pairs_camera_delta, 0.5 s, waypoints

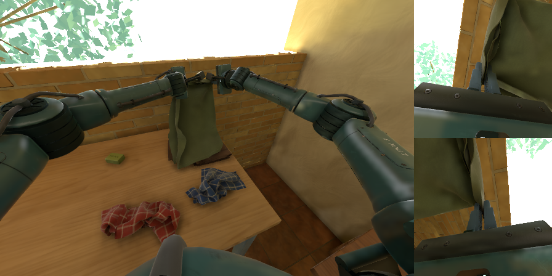R 31 -275 656, -41 -34 84, -11 -90 -42, 6. L -106 -248 616, -4 -40 91, 8 91 40, 8. Base. Head -12 38. Camera 536, 0 -79 -61

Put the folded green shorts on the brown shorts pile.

R: position x=-18 y=+18 z=+72 rotation rx=+4.2 ry=-0.7 rz=+1.4 grip=-2 | L: position x=-19 y=+20 z=+72 rotation rx=+4.3 ry=-0.9 rz=+1.2 grip=-3 | base forward=+0 left=+0 turn_left=+0.0
